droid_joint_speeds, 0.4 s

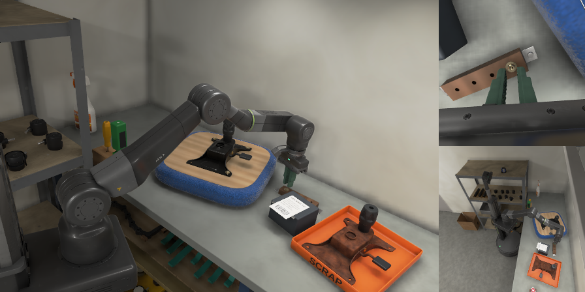R joints -5 67 34 0 80 3, 785 3 988, -1 0 -100, -5 100 0, 14. Torso joints 533. Base. Camera -21 -822 1711, 45 76 -47, 88 -46 9

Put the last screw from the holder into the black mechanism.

[0.01, 0.00, 0.02, 0.01, -0.03, 0.00, 0.87, 0.000, 0.000, 0.000, 0.000]
